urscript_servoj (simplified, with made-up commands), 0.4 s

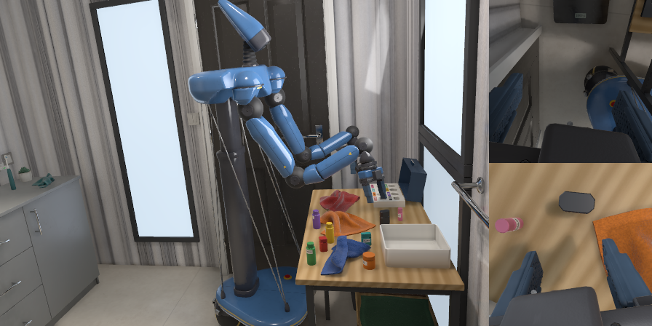R joints -5 23 97 -14 -108 43, 595 -223 109, 21 -22 -95, -70 -71 1, 63. L joints 32 16 96 0 -112 -32, 458 450 36, 0 0 -100, 0 -100 0, 94. Torso joints 649. Base. Camera 625 -1838 712, -34 91 -25, 94 32 -11
right: servoj([-0.0888, 0.4027, 1.6972, -0.2518, -1.8889, 0.7591])
right: rq_move(83)
left: servoj([0.5545, 0.2809, 1.6744, 0.0000, -1.9555, -0.5544])
left: rq_move(0)
set_torso([0.649])
set_base([0.000, 0.000, 0.0000])

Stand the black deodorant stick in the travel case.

right: servoj([-0.0529, 0.4588, 1.5695, -0.3722, -1.8141, 0.9538])
right: rq_move(94)
set_base([0.000, 0.000, -0.0001])
